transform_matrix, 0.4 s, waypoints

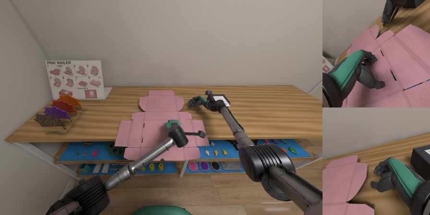R 721 -209 45, 26 74 -62, 95 -31 2, 27, tips 15 26 125, 21 67 125, 4 68 125, -12 68 122, -27 70 109. L 487 -77 20, 17 1 -99, -99 -1 -17, 74, tips 14 -2 124, 21 -91 126, 4 -90 126, -12 -91 122, -27 -89 109. Base. Head 0 37. Camera 122 0 546, 74 0 -67, 0 -100 0
right matrix: 0.176 0.950 0.257 0.721 0.591 -0.311 0.744 -0.209 0.787 0.021 -0.616 0.045; gripper: 0.027; thumb: 0.015 0.026 0.125; index: 0.021 0.067 0.125; middle: 0.004 0.068 0.125; ring: -0.012 0.068 0.122; little: -0.027 0.070 0.109
left matrix: 0.011 -0.986 0.167 0.487 -1.000 -0.010 0.008 -0.077 -0.006 -0.167 -0.986 0.020; gripper: 0.074; thumb: 0.014 -0.002 0.124; index: 0.021 -0.091 0.126; middle: 0.004 -0.090 0.126; ring: -0.012 -0.091 0.122; little: -0.027 -0.089 0.109
base: 0.000 0.000 0.000
head: 0.001 0.649

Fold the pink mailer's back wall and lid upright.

right matrix: 0.177 0.950 0.257 0.721 0.591 -0.311 0.744 -0.191 0.787 0.020 -0.616 0.045; thumb: 0.015 0.025 0.125; index: 0.021 0.068 0.125
left matrix: 0.005 -0.926 0.377 0.483 -1.000 0.002 0.018 -0.077 -0.017 -0.377 -0.926 0.016; gripper: 0.073; thumb: 0.015 -0.004 0.125; index: 0.021 -0.090 0.125; middle: 0.004 -0.092 0.126; ring: -0.012 -0.092 0.122; little: -0.028 -0.093 0.108
